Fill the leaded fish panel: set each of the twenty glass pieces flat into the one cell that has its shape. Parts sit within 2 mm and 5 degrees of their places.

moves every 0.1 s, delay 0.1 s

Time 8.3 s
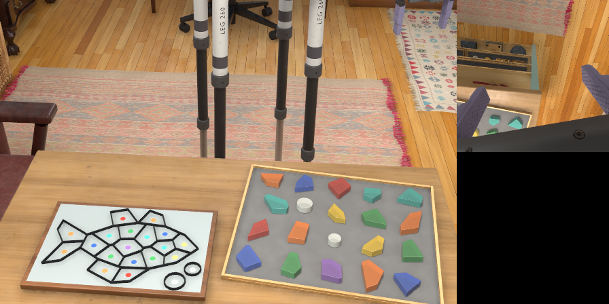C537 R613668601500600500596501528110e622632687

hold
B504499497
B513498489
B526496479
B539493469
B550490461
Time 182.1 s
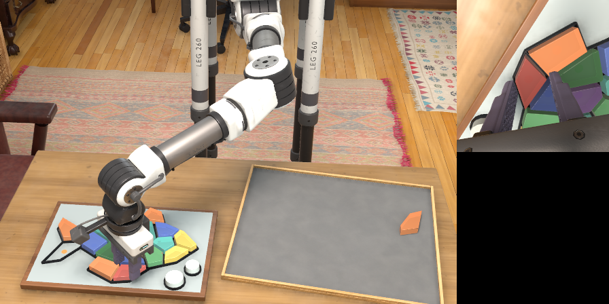C537 R451727462491599509431487571039e520657519

R504482500499498500500
R508482501500494500503
R518490504500487500500
R530498507501480500500
R543500510501472501500
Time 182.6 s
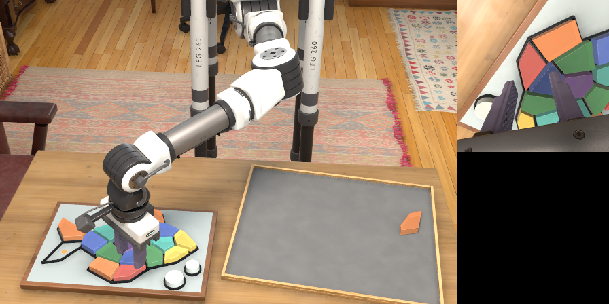C537 R457720463491599507422488562039e529652521

R550498512501467501500
R554498513501464501500
R555499512501464501500
R556500512502464501500
R556500513502464501500
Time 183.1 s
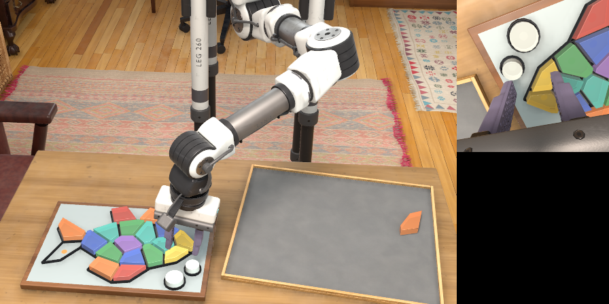C537 R484720470486599501401486505042e558644532

R556499513502464500500
R555499512502464500500
R555500512503463500500e530481531
R556501513503463500500e528483532
R556500513502464500500e531495533
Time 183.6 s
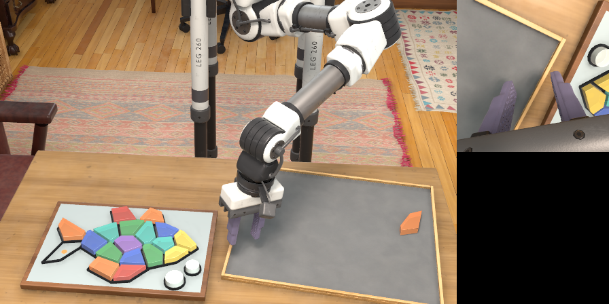C537 R513720477486599496420486442042e576635548

R556500513502464500500e531502533
R556500513503464500500e529507532
R556500512503464499500e524503531
R556500513503464499500
R557500513503464499500e516498529
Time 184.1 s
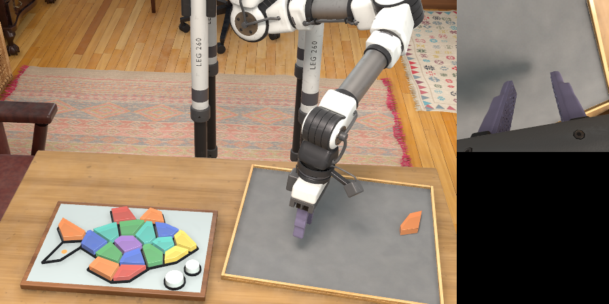C537 R543720484490599492473490404042e590636566

R557501514504464499500e517506528
R556503514504464499500
R556504514503464499500
R556505514503464499500
R554505513504466499500
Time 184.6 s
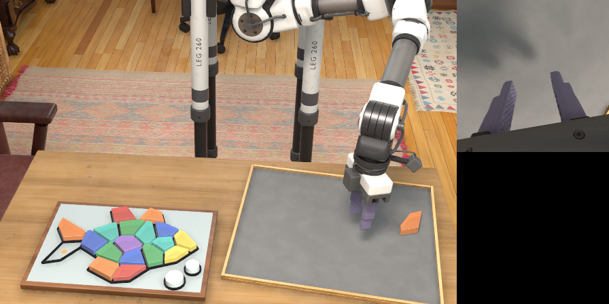C537 R573721492496600494538496408042e596636579

R551506512504468499500
R543506511503473498500
R534505509502478498500
R521504506502486499500
R511503503501493500500
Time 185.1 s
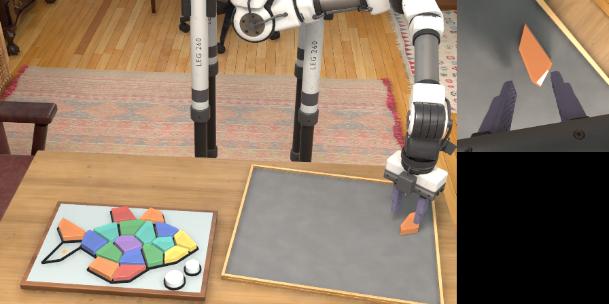C537 R595724498500600499578500438042e598636583

R504502501
hold
hold
R500504500501500499500
R500507500
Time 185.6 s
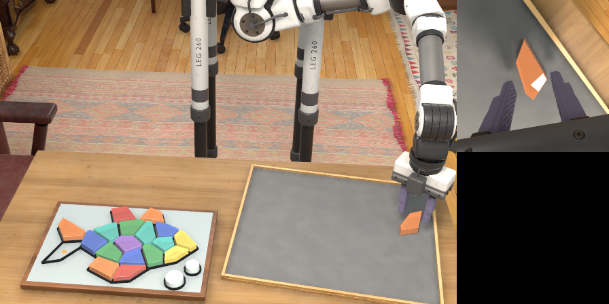C537 R597725498500600500580500440042e598636583

R500510499
R500511499
R500511500
R500509500
R500505500
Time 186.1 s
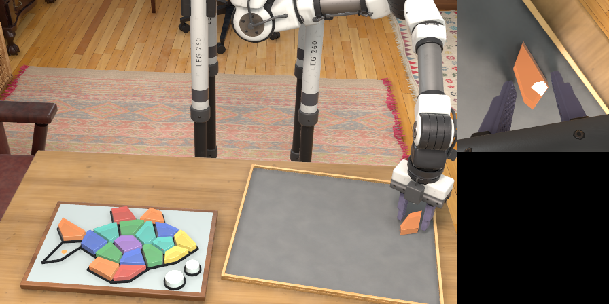C537 R597730498500600500580500440042e598639581

hold
hold
R500500500500500500483
hold
hold
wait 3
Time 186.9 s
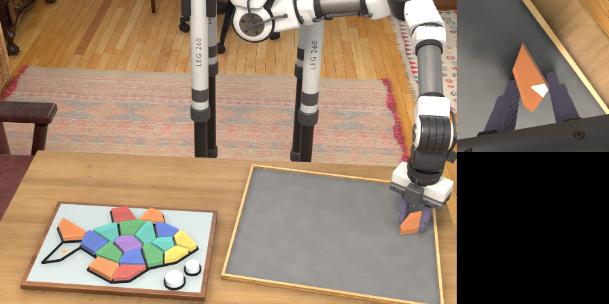C537 R597731498500600500580500440033e598639581

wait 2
R500494500500500500490
R499487500
R496480500500502500500
R491476499500505500500
R478479497500511500500
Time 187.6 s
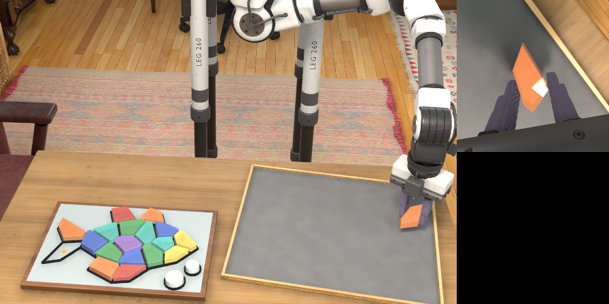C537 R595723498500600500578500438033e597635582

R464484496501518500500e497495496
R450489495501525500500e500507493
R442492494500530501500e499510488
R438496493500532501500
R437499493500533500500
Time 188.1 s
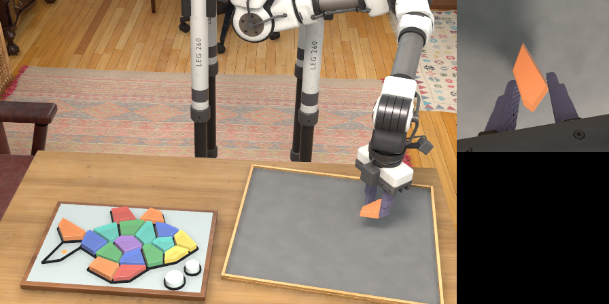C537 R569718495500600500542500409032e595635577

R436500493500533500500
R436500494500533501500
R436500494500533501500
R436500494500533501500
R436499493500532501500
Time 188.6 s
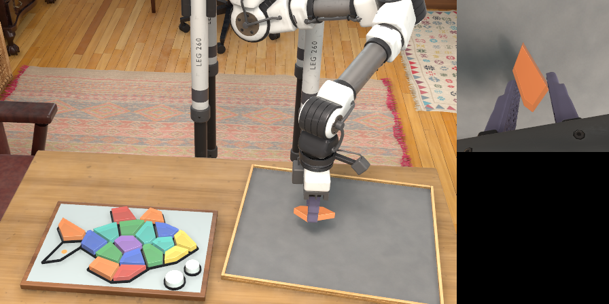C537 R535718491500600500482500402032e587637561

R437500493500532500500
R437500493500533500500
R436500494500533501500
R436499494500533501500e465512465
R436500494500533501500
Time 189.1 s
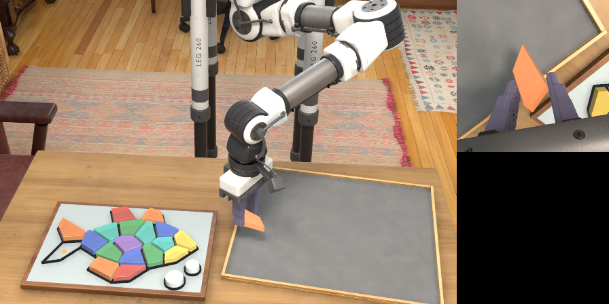C537 R502718487499600500429500429032e571641541

R437500493499532500500
R437500493499532500500
R436500494500533501500
R436500494500533501500
R437501494499533501500
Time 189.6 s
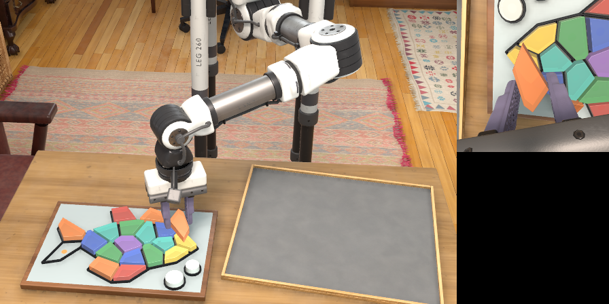C537 R468718483499600501402499482032e546646526

R437502494499533501500
R436503493499533500500
R436505493499532500500
R439506494499531501500
R443507494500530501500
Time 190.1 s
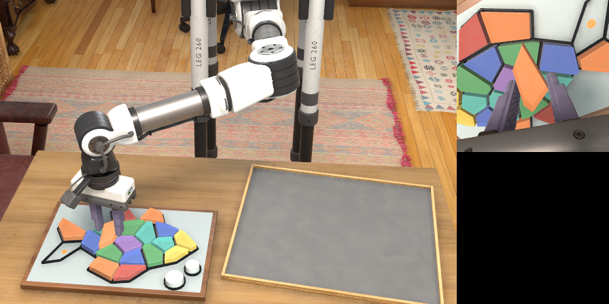C537 R435720480499600501409498540032e515653520

R452506495499525501500
R462506496499520501500
R477504496499513500500
R488502498500506500500
R496501499500502500500
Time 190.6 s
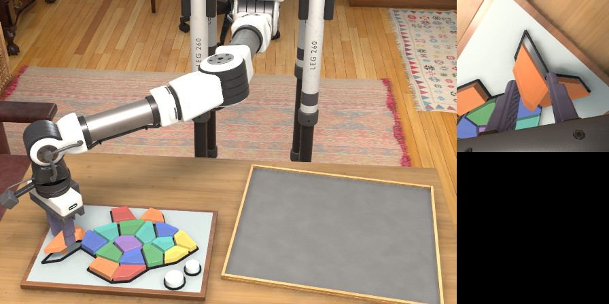C537 R417723478498600501426498567032e496658521

hold
hold
R500499500
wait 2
R501503500499500500500
R501507500
R501510500500501500500
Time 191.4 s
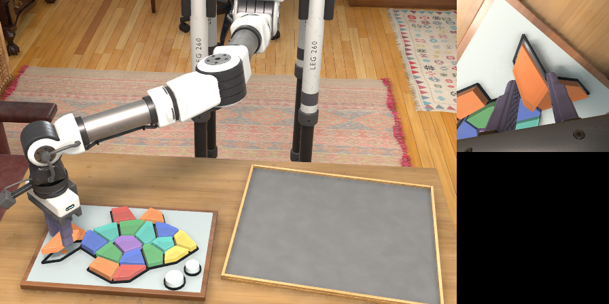C537 R417724478498600500426499567032e496658521

R500510500
R500509500
R500507500
R500505500
hold
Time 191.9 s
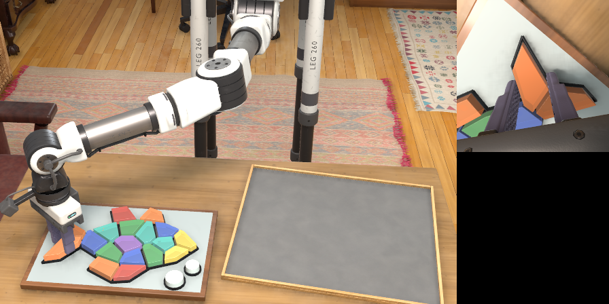C537 R417728478498600501427498568032e496660521

R500501501
hold
R500501500500500500500
hold
R500501500500500500510
R500501500500500500506
hold
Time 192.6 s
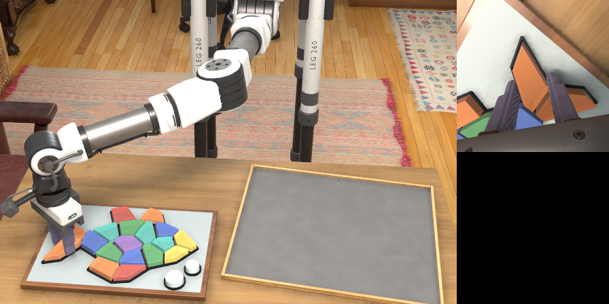C537 R417728478498600500427499568032e496660521

hold
hold
hold
R500498500
R500493500
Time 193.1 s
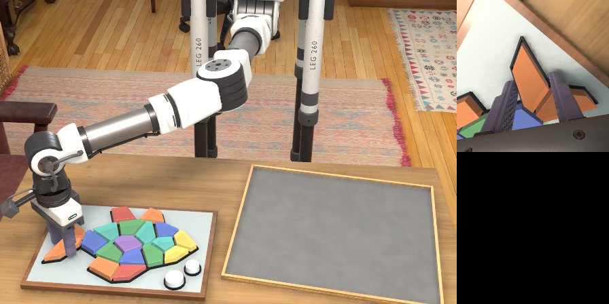C537 R417728478498600500427499568038e496660521

R500484500
R501462501500502500500
R502442504500505500540
R504441509500511500540
R506454515500517500540
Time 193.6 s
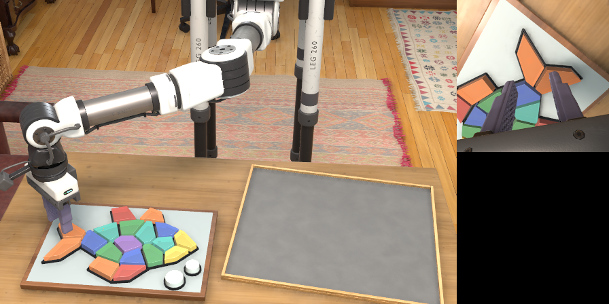C537 R418707480498600500433499574038e499650522

R509463519500524499540
R511465523501529499540
R512466525501531499540
R512468525500532500540
R512470525500532500530
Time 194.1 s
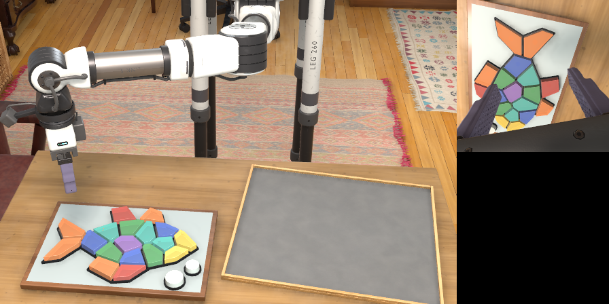C537 R424689492498600500478500598094e508640523

R512472525501532499500
R512475526501532499500
R512478525500532499500
R512480524500531499500
R510482523501529499500
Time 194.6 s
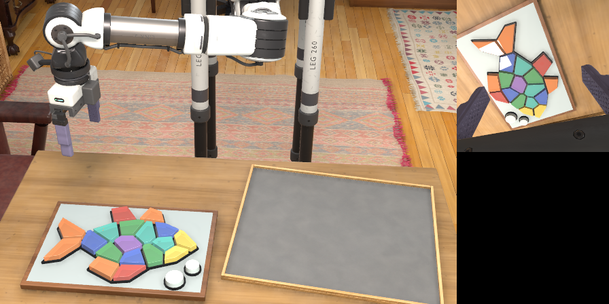C537 R430676505499600500536501593110e516634524

R509486519501524499500
R507490515500519499500
R505494510500512500500
R502497506500506500500
R501500502
